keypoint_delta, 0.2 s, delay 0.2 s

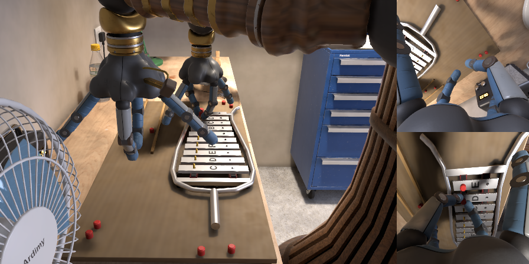R 8 435 1022, -1 100 0, 65 0 -76, 9, tips 0 -12 179, 131 0 169, 1 16 179, -132 0 169. L -120 320 588, 0 100 1, -2 1 -100, 23, tips 0 21 179, 146 0 157, 0 -21 179, -143 0 160. Base. Camera 499, 0 44 90, 100 0 0

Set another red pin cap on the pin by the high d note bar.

R500500500496501504502501497t500499500i500500500m500501500r500500500 L500500500499500496500500505t500500500i501500500m500500500r497500497 B500500500
